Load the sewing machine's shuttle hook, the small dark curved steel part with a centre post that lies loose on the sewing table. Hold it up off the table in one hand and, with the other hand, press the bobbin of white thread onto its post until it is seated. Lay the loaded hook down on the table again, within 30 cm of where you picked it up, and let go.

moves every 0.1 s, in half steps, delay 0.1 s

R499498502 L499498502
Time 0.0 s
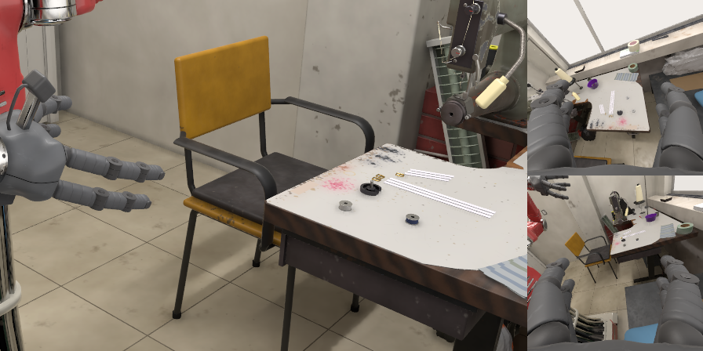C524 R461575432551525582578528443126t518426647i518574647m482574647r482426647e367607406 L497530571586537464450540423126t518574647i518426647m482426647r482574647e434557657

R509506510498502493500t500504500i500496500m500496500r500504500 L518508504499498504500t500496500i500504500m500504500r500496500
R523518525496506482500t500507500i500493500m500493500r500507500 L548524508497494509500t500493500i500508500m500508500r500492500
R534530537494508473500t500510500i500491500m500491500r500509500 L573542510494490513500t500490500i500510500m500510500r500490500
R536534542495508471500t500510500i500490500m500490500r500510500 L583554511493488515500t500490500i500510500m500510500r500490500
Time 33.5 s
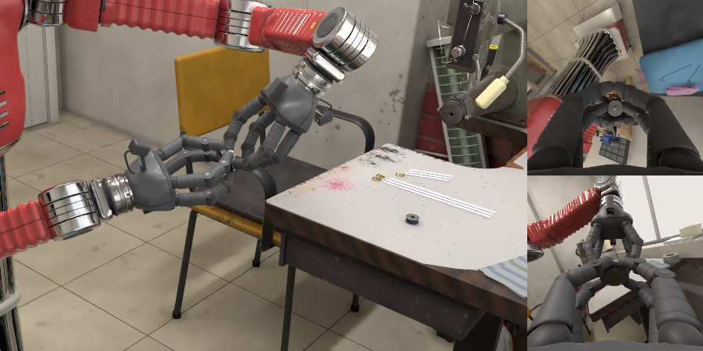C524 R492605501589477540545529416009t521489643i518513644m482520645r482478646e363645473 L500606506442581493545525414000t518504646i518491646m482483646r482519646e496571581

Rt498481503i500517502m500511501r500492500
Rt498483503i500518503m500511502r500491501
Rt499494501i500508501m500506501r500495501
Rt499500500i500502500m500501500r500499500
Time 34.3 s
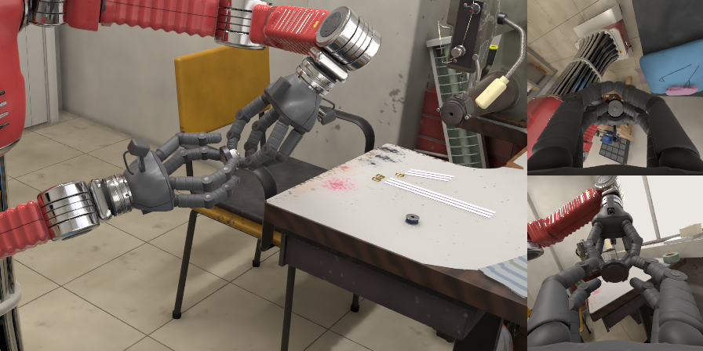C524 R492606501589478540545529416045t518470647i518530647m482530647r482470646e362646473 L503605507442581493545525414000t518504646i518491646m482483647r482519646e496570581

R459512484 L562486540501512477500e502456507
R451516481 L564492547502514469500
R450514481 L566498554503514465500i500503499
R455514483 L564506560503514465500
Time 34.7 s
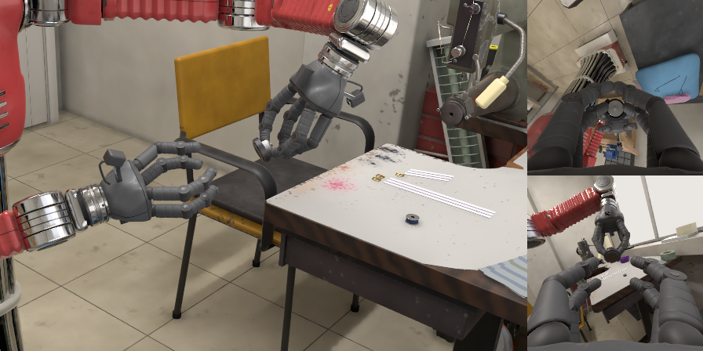C524 R483609497589478540545529416044t518470647i518530647m482530647r482470646e354648470 L516604515456590497542518411000t518504646i518491646m482483647r482519646e496561583

R468508487 L562512559503516465500
R481504494 L562516561501516465500
L560518560501516465500
R499496502 L559520562503514465500
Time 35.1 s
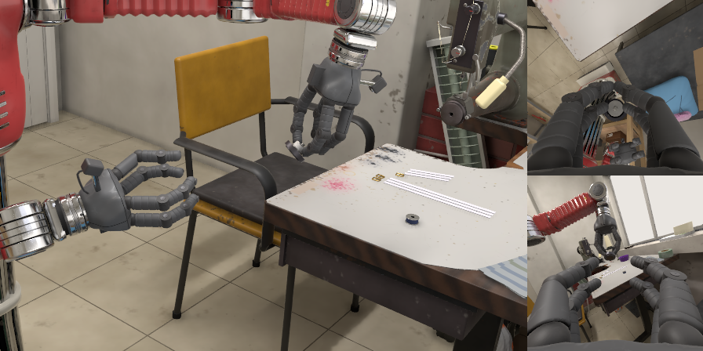C524 R477611494589478540545529416044t518470647i518530647m482530647r482470646e347649466 L530607528479598503536510407000t518504646i518491646m482483647r482519646e495560591

L557524562503514465500
L555528561503516465500
L553530562503516465500
L551532560501516465500
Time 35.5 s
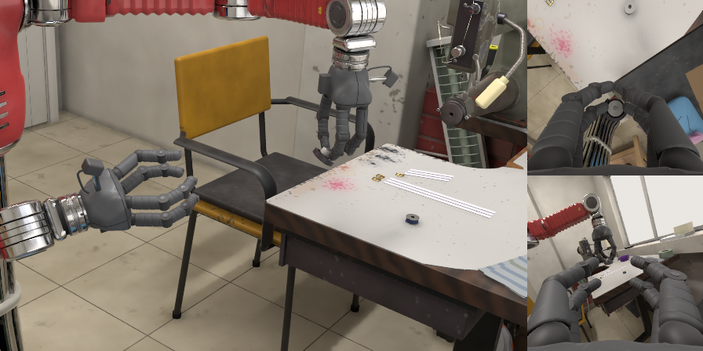C524 R477611494589478540545529416044t518470647i518530647m482530647r482470646e347649466 L543613540504600506527505404000t518504646i518491646m482483647r482519646e492561601

L550536557501514465500
L545538555503514465500
L543542555503516465500
L538544549501516465500
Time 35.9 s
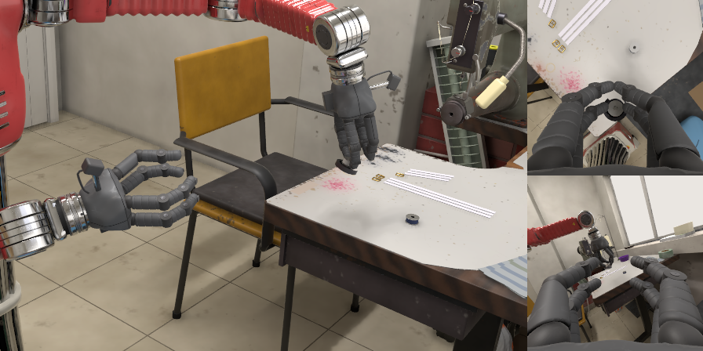C524 R477611494589478540545529416044t518470647i518530647m482530647r482470646e347649466 L554621552529596506517501402000t518504646i518491646m482483647r482519646e487563612

L537548546501514465500
L528552537501514466500
L521556530503514467500
L511550518502512475500
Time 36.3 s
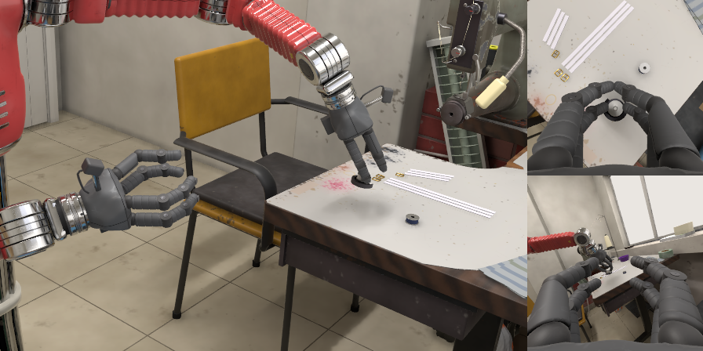C524 R477611494589478540545529416044t518470647i518530647m482530647r482470646e347649466 L562632561552586503507499400000t518504646i518491646m482483647r482519646e482566622

L504542508501508484500
L499528502499504491500
L497518501
L499506502
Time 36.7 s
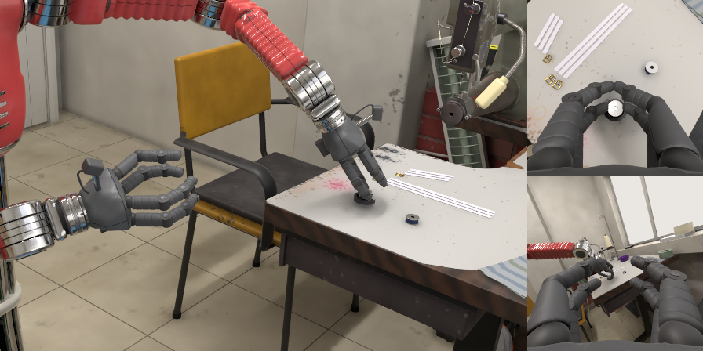C524 R478611494589478540545529416044t518470647i518530647m482530647r482470646e347649466 L563640562561580501501500400000t518504646i518491646m482483647r482519646e479569624

L500502500
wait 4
R500498500
hold
Li500504499
hold
Li500504498
hold
L499498502
L499496502i500503499
Lt500503500i500499500m500502499r500497499
Lt500513501i500490501m500497500r500501500
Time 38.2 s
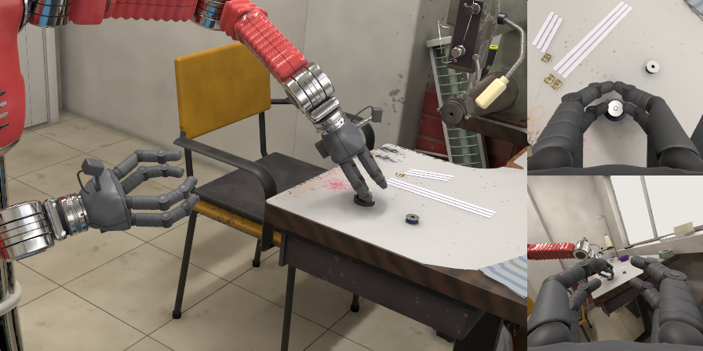C524 R478611494589478540545529416044t518470647i518530647m482530647r482470646e347649466 L563640562561580501502499400000t518504646i518492646m482483646r482519646e479569624

L498496499t500519501i500485501m500494500r500504500
Li500486500m500494500r500504500
Li500492500
Lm500498500
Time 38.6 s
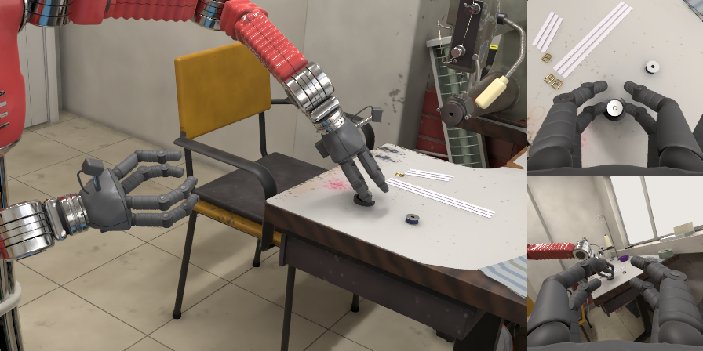C524 R478611494589478540545529416044t518470647i518530647m482530647r482470646e347649466 L563640562561580501502499400029t518523647i518478647m482477647r482523646e479569624

hold
L500496500
L500488500t500499500
L499476502t500501500i500499500m500498500r500502500
L497460501t500505500i500495500m500495500r500505500
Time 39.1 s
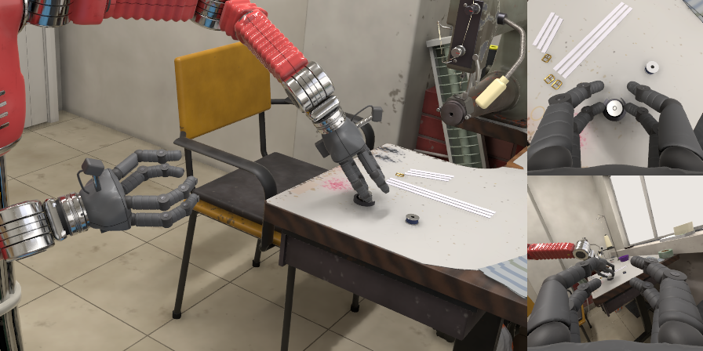C524 R478611494589478540545529416044t518470647i518530647m482530647r482470646e347649466 L563640562561580500502499400032t518524647i518476647m482476647r482524647e479569624

L491446501t500508500i500492500m500492500r500508500
L479426499t500507500i500492500m500492500r500508500
L464412500m500495500r500505500
L458410500
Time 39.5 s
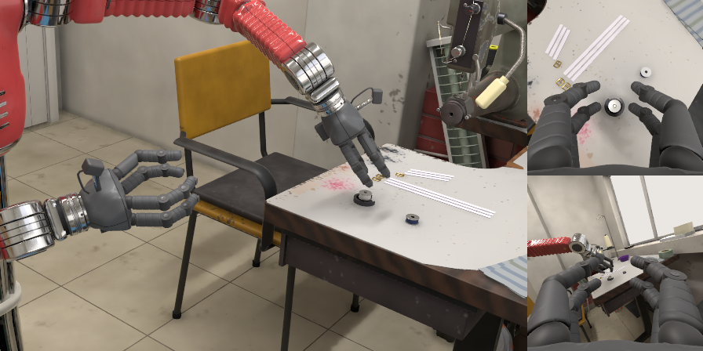C524 R478611494589477540545529416044t518470647i518530647m482530647r482470646e347649466 L561630562561580500502499400046t518531647i518469647m482469647r482531647e478567627

L462426500
L477454499502500501500
L491482501
hold
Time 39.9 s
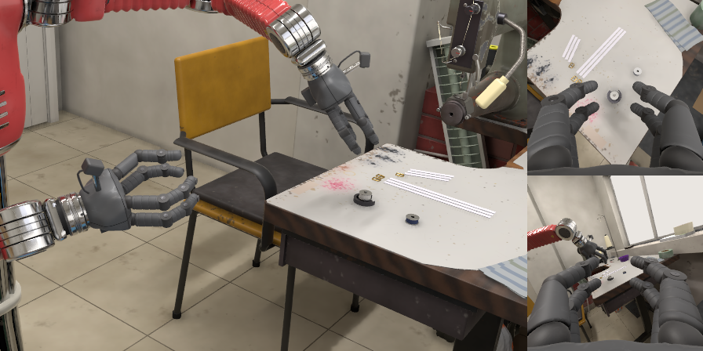C524 R477611494589477540545529416044t518470647i518530647m482530647r482470646e347649466 L554614562561579501502500400049t518532647i518467647m482467647r482533647e474563631

hold
hold
hold
hold
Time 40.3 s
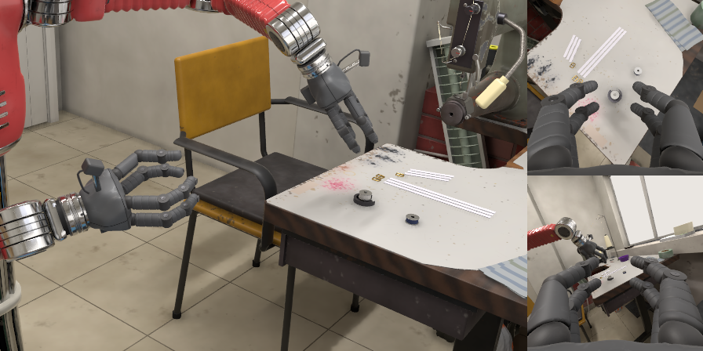C524 R478611494589478540545529416044t518470647i518530647m482530647r482470646e347649466 L554614562561580501502500400049t518532647i518467647m482467647r482533647e474563631

hold
hold
hold
hold
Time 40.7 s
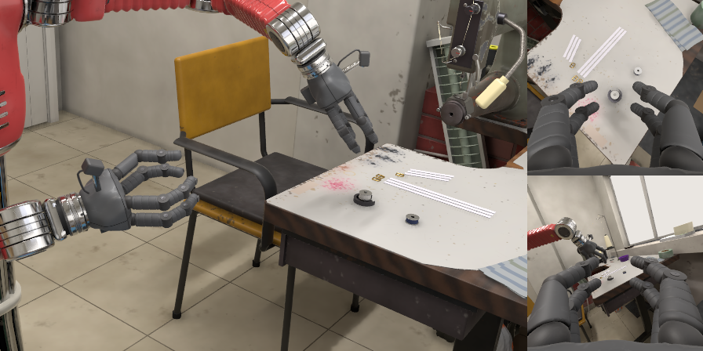C524 R478611494589478540545529416044t518470647i518530647m482530647r482470646e347649466 L554615562561580501502500400049t518532647i518467647m482467647r482533647e475563631

done
